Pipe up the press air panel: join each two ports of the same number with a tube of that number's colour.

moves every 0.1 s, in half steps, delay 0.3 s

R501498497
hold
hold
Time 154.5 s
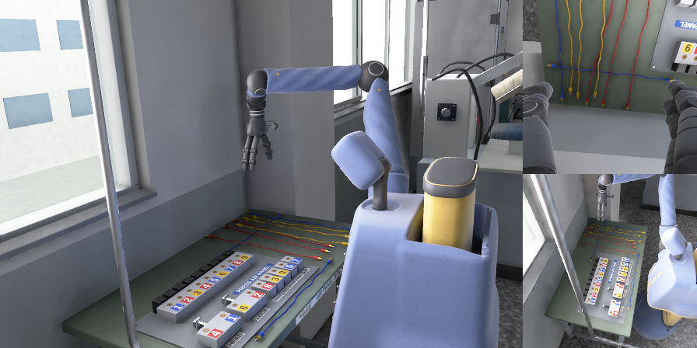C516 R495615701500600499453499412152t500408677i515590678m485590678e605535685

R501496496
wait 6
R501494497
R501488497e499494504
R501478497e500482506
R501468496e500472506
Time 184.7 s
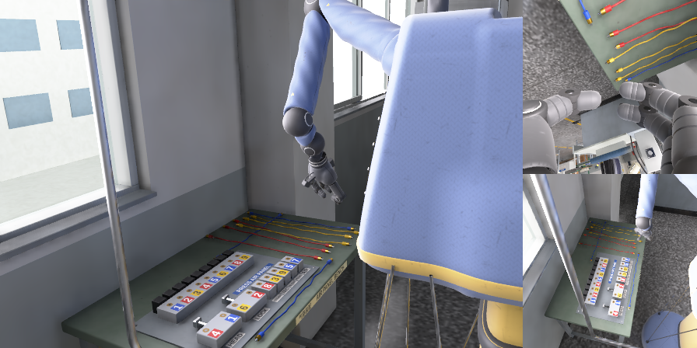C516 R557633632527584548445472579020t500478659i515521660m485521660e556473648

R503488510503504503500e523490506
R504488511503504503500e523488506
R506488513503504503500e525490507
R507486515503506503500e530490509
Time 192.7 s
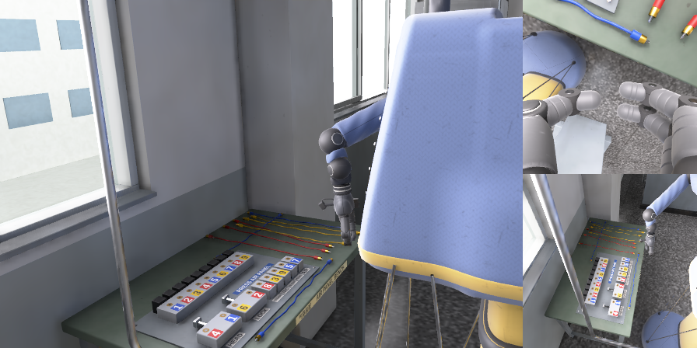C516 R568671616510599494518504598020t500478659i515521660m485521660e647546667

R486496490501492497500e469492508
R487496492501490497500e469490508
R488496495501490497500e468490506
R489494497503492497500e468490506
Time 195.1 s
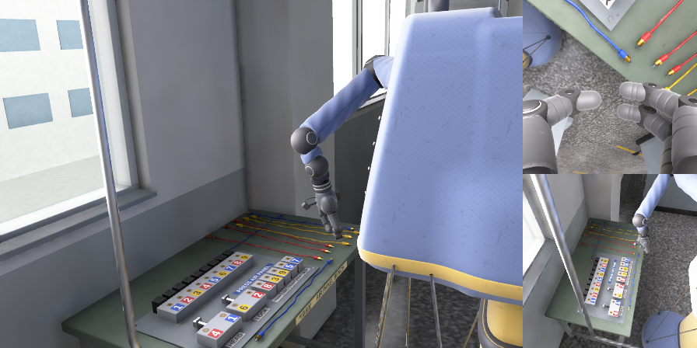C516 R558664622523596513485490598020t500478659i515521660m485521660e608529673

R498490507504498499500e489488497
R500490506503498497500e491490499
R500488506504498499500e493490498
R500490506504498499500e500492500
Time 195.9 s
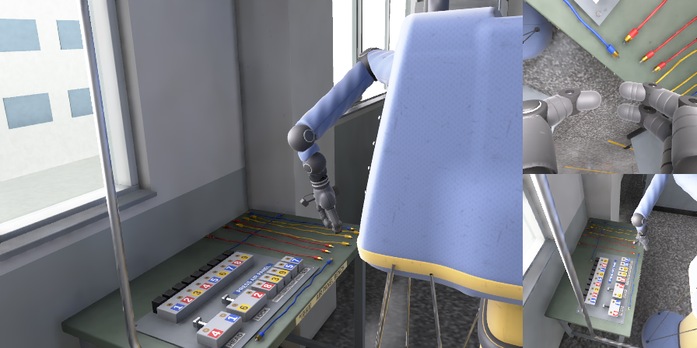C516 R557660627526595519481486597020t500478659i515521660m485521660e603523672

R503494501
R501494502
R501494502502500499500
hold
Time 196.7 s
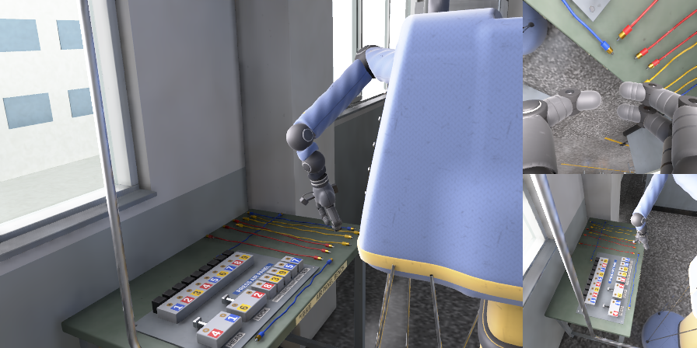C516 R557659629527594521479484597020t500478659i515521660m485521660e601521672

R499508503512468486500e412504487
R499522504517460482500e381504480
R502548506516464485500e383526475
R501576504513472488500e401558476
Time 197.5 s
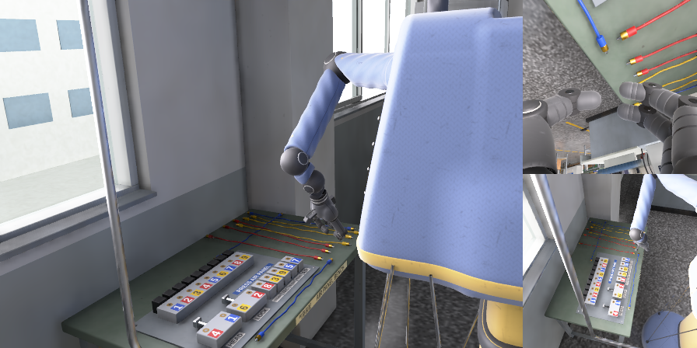C516 R557672631529585544444478580020t500478659i515521660m485521660e564529664

R501522497
R501504496501500502500
hold
hold
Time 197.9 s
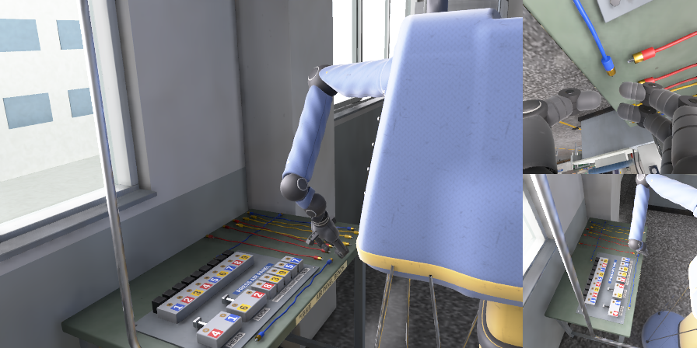C516 R557686632529584546441477578020t500478659i515521660m485521660e558536662

R497512490501506504500
R493524485504510505500
R496524489503508503500
R500518492501504502500
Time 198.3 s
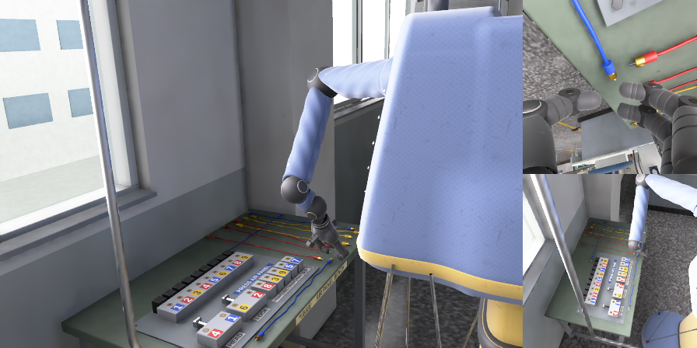C516 R557687631528584547442476578020t500478659i515521660m485521660e557538661

R501514496
R499512498
R496508501
R492504502
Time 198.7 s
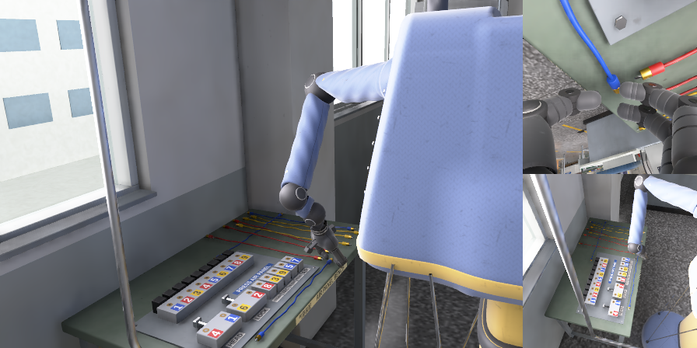C516 R556693629529584546447474581020t500478659i515521660m485521660e555542660

hold
hold
hold
Rt500504501i500495500m500495500
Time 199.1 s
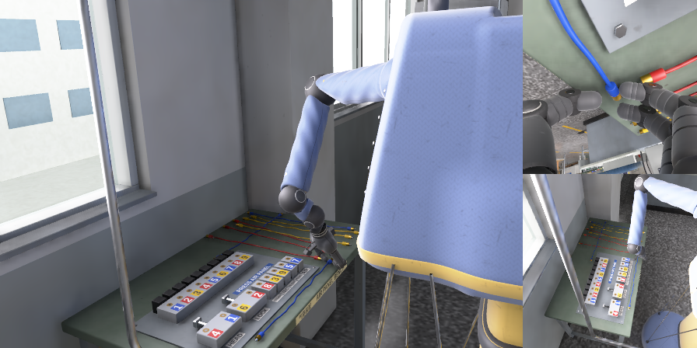C516 R556694630529584546446475580020t500478658i515520660m485521660e555543660

hold
Ri500495500m500495500
Rt500504500i500495500m500495500
Rt500504500i500495500m500495500
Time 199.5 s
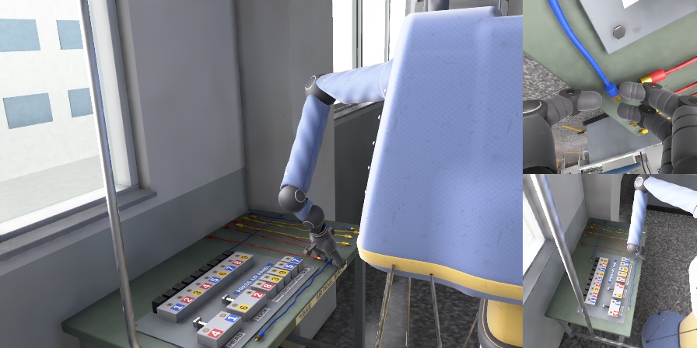C516 R556694630529584546446475580016t500480658i515518660m485519660e555543660

Rt500504500i500495500m500495500
Rt500504500m500495500
Rt500499500i500501501m500495500
Rt500503498i500497499m500498499
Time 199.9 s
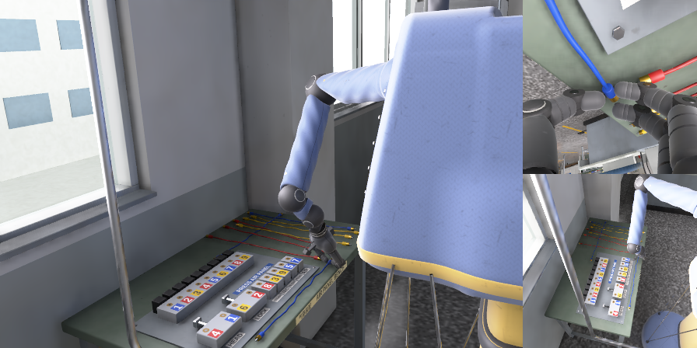C516 R555694630529584546447475581007t500484659i515514660m485513660e555543660

Rt500512492i500490495m500492494
R501502497t500519487i500484491m500487490
Rt500520485i500481489m500487491
Rt500519487i500479489m500490495
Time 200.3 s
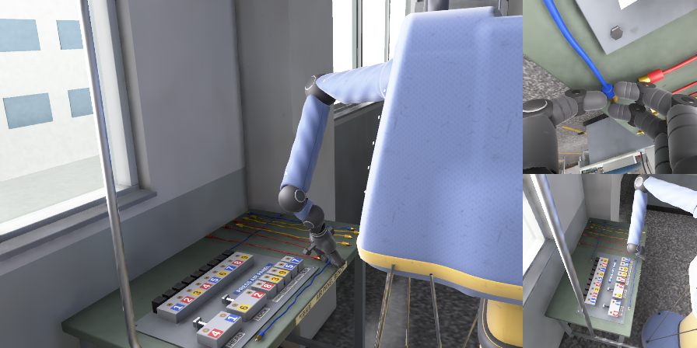C516 R555694630528584546447474581003t500485658i515514659m485508659e555543660

hold
Ri500478489
Ri500478488
hold
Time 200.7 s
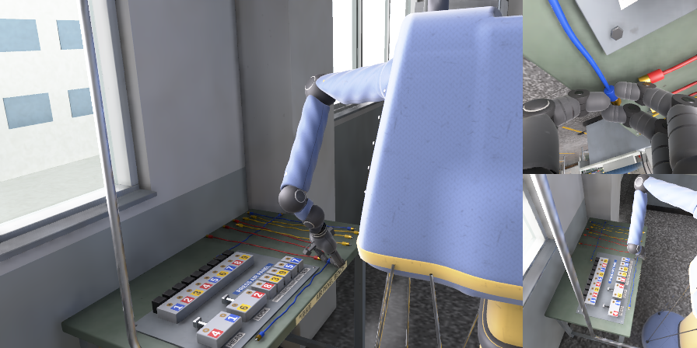C516 R555695630528584546447473580000t500489657i515514659m485500655e555543660

R501492497t500516489i500480490m500493496
R501478496498500501500t500515491i500482491m500495497
R497452490493500504500t500513492i500483492m500496498
R493424485486500509500t500510494i500486493m500499499
R488402476480502510500t500507496i500487494m500501500e598414539
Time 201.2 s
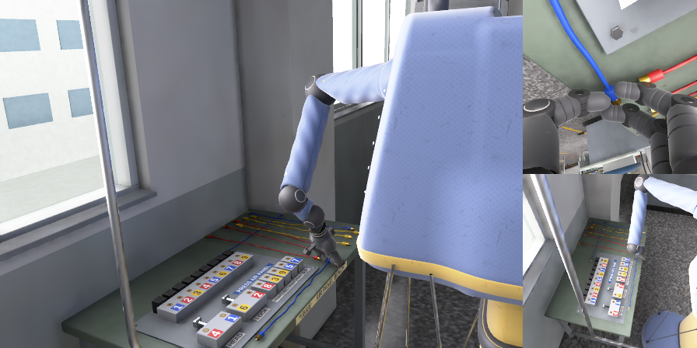C516 R555694630528584546447474580000t500489657i515514660m485500655e556541660

R483390465480504510500t500505497i500489495m500503501e595414529
R471384453482506510500t500506496i500488494m500501500e572420517
R461388441487508506500t500508495i500487493m500499499e531426505
R455390435491510505500t500509494i500486493m500497499e495432491
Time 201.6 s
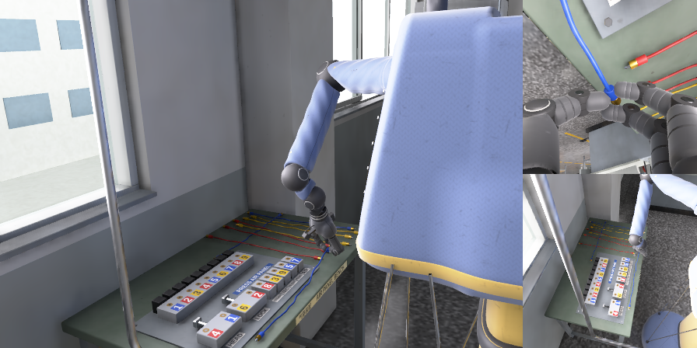C516 R553676626522591536449479583000t500488658i515514660m485501656e573524667

R451394431493512504500t500511493i500485492m500497498e486434488
R451394429493512504500t500512492i500484491m500496498e480430483
R455396430493512504500e481430481
R454396426493510504500e475428474
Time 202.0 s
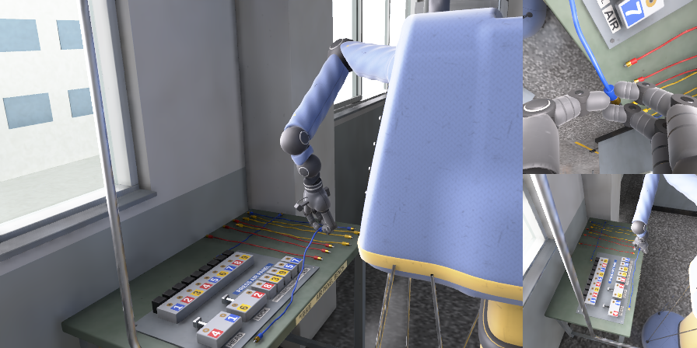C516 R545652614518595526455484588000t500488658i515513660m485501656e574508666

R453398424492508502500e475428472
R450404421492508502500
R449406415493506504500
R449412411495504504500e458438461
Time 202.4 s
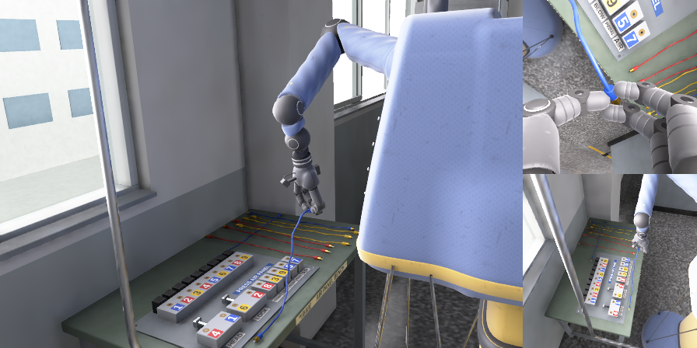C516 R535629599516597520463487592000t500488658i515513660m485501656e567491660

R451416409495502504500e456434453
R451422402494498502500e450438448
R451430398494494502500e445448446
R449436396495492504500e444452442
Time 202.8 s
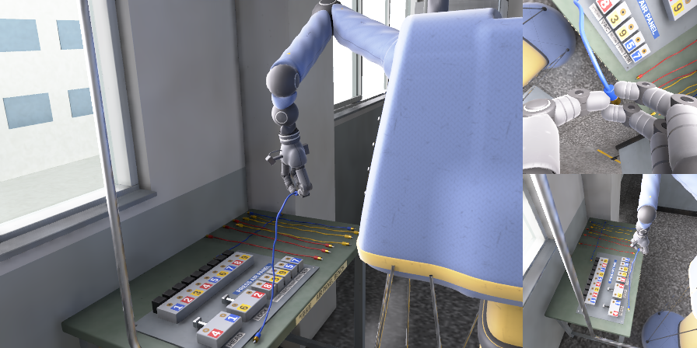C516 R524610580514598516467489594000t500488658i515513660m485501656e556475649

R450440392495490504500e442454436
R453444395494490502500e451438423
R455450403496492501500e462428420
R462456418497492503500e474448437
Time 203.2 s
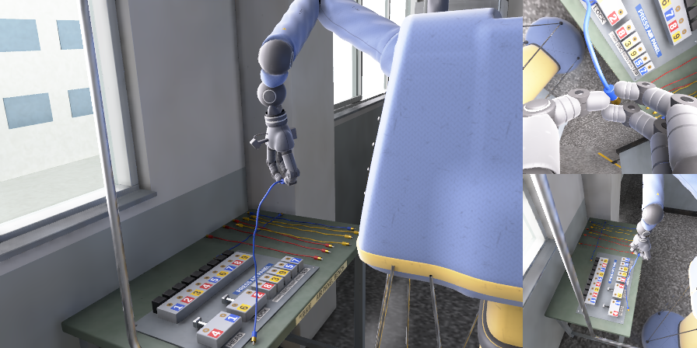C516 R513595558510599514462491592000t500488658i515513660m485501656e542462634

R475470441496494501500e484478467
R487484466496498501500
R494492487t500510494m500498498
Rt500506497i500487493m500501500
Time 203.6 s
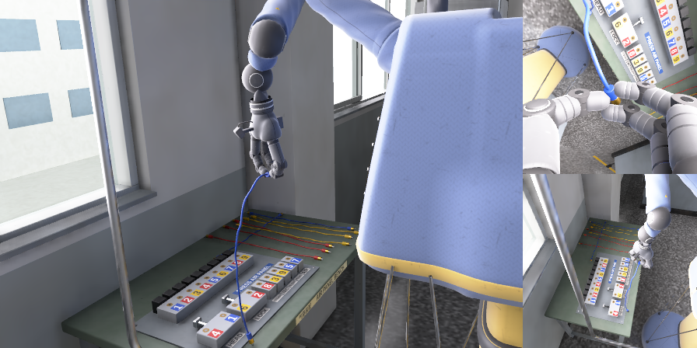C516 R504585539508599513456492590000t500488658i515513660m485501656e535450618

Rt500503498i500489494m500503501
hold
hold
R500498494t500506497i500488493m500500501
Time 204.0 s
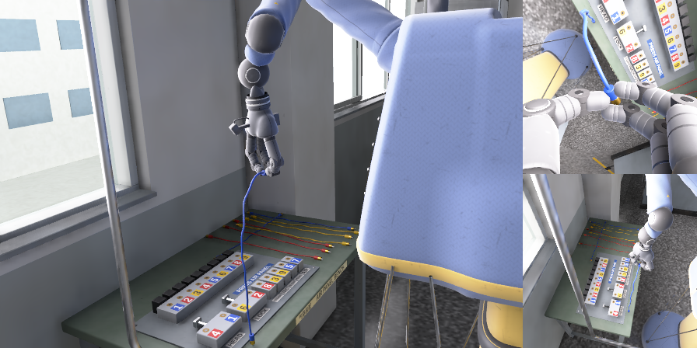C516 R503584537508599511456493590000t500488658i515513660m485501656e534450618

R500498494t500507496m500499500
Rt500508496i500487492
Rt500509496i500486492m500498500
Rt500507497i500487493m500499500
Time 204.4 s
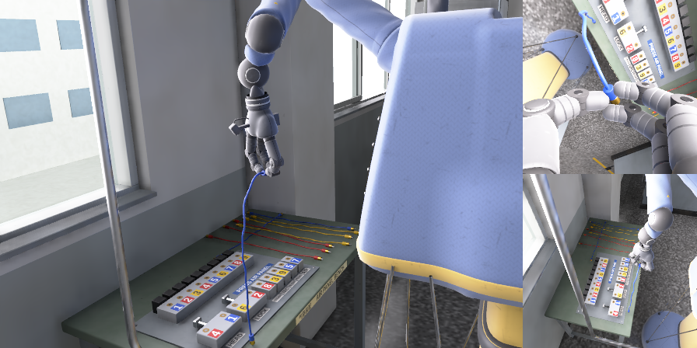C516 R503584536508599511456493590000t500487659i515513660m485502656e534450618

R501498496t500504498i500489494m500501501
hold
hold
Rt500506497i500488493
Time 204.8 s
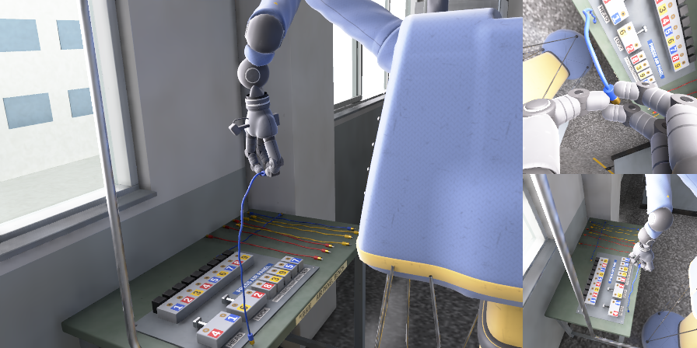C516 R503584536508599511456494590000t500488659i515513661m485501657e534450618

Rt500507496i500486492m500499499
Rt500509495i500485491m500498499
Rt500508496i500486491
Rt500506497i500487492m500501500
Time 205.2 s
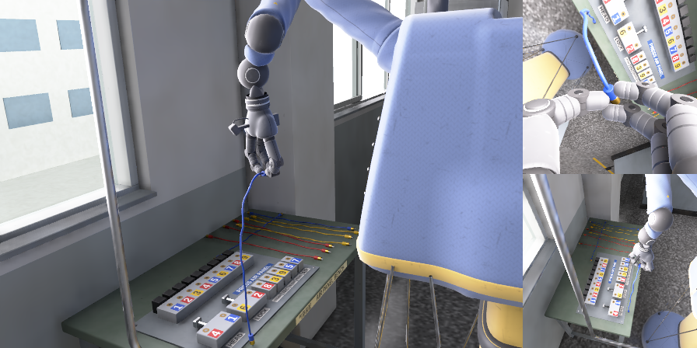C516 R502584536508599511456494590000t500488659i515513661m485501657e534450618

R501494496t500504498i500488493m500502501
R501488496
R501480497t500505498m500500501
R502474499t500507497i500487492m500499500
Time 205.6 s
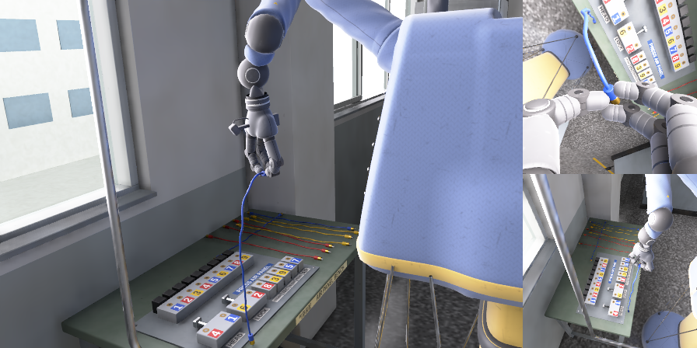C516 R503584536508599511456494590000t500488659i515513661m485501656e534450618

R499468503498504501500t500509496i500485491m500498499
R494464508498508501500
R491462518498514501500t500506497i500487492m500500499
R486464523499520503500t500504498i500488493m500502501e543492524
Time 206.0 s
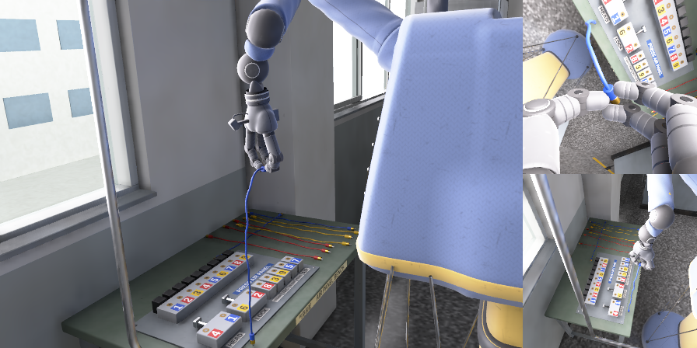C516 R502579537508599511456494590000t500488659i515513661m485501657e538447619

R482466531499526503500e544494528
R479464540499530503500t500506497i500487492m500500501
R476464549499536503500t500508496i500486491m500499499
R472466557499542503500i500485491m500498499e551500530
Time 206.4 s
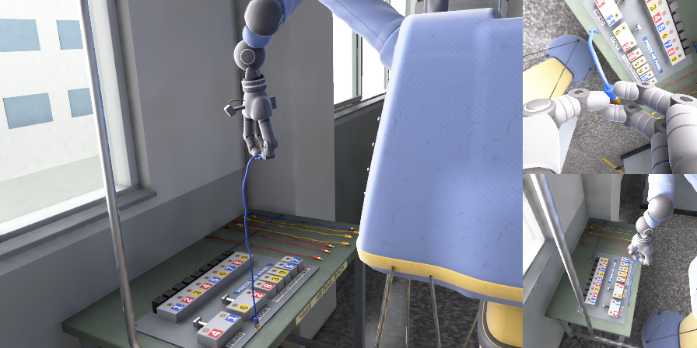C516 R500572542508599508468495595000t500488659i515513661m485502657e547445624

R465468563499548503500e557480514
R459470571499552503500t500509495i500484490m500497499e553486517
R457476578501558504500t500511494i500483489m500496498e541510529
R452486588501564504500t500512493i500482488m500496497e530526537
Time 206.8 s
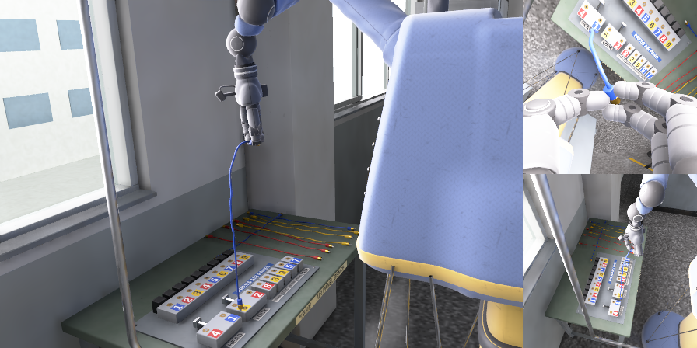C516 R493564554508600504498497600000t500488659i515513661m485501656e559443630

R448496596501568504500m500496497e521532535
R445500599503572503500t500513493i500481488m500495497e516534533
R445500601503574503500e511534528
R444500601503574503500e506532525
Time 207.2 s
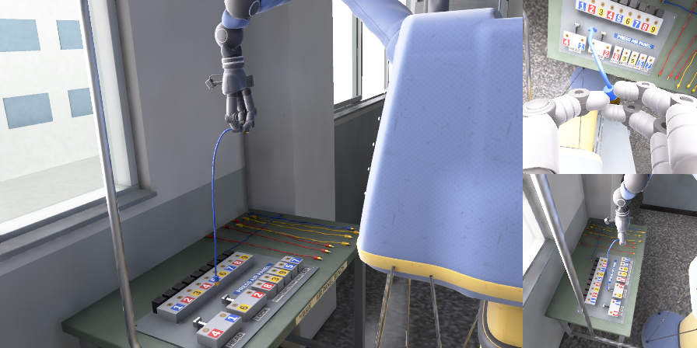C516 R483560573506600499544498590000t500488659i515513661m485500656e566447637

R443502599505572503500e500508506
R442502602506572505500e495498497
R442500602508572504500e487512504
R442502604507572502500e478526509
